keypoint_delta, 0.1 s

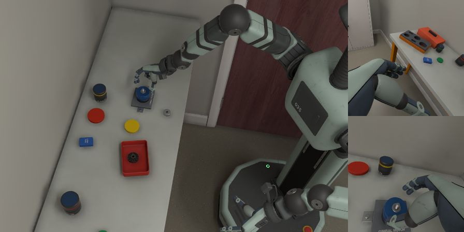R -41 1289 1003, -29 89 -34, -76 0 66, 59, tips 13 3 105, 20 75 105, 5 75 105, -8 34 55. L 227 1176 456, -67 54 51, 39 -34 86, 81, tips 13 10 103, 18 -89 104, 3 -89 105, -11 -90 102. Base. Camera 2233, 5 83 56, 100 -6 0

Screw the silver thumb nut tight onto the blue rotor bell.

R506490486514507517511505500t500500500i500499500m500499500r500500500 L500500500499500500499501500 B500500500
